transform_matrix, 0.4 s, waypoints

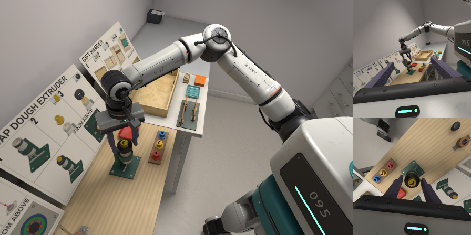R 534 -328 147, 0 0 -100, 95 32 0, 63. L 347 102 348, 22 -97 -7, -97 -21 -10, 128. Base. Camera 497 73 721, -21 -65 -73, -98 19 12
right matrix: -0.322 0.947 0.000 0.534 0.947 0.322 0.001 -0.328 0.001 0.000 -1.000 0.147; gripper: 0.063
left matrix: -0.083 -0.972 0.218 0.347 -0.089 -0.211 -0.973 0.102 0.993 -0.101 -0.069 0.348; gripper: 0.128
base: 0.000 0.000 0.000

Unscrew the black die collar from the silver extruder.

right matrix: 0.537 0.844 -0.001 0.534 0.844 -0.537 0.001 -0.328 0.001 -0.001 -1.000 0.147
left matrix: -0.084 -0.972 0.218 0.347 -0.089 -0.211 -0.973 0.101 0.993 -0.101 -0.069 0.348
